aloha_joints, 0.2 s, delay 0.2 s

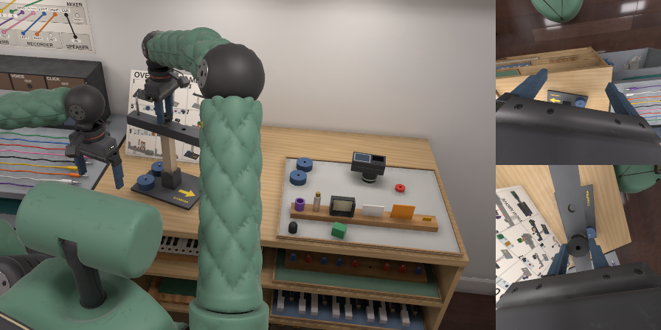R joints 148 -13 -131 78 -17 71 139, 674 297 272, -1 0 -100, -100 -7 1, 38. L joints 139 72 -100 141 128 -101 72, 393 301 237, 0 0 -100, 0 100 0, 110. Torso joints 473. Base. Camera -276 -446 966, 72 36 -59, 45 -89 2
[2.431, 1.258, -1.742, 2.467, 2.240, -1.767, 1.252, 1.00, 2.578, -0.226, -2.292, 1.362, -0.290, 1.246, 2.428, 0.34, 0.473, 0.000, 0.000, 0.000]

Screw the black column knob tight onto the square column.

[2.431, 1.259, -1.742, 2.467, 2.240, -1.768, 1.252, 1.00, 2.579, -0.226, -2.290, 1.366, -0.297, 1.245, 2.417, 0.46, 0.473, 0.000, 0.000, 0.000]
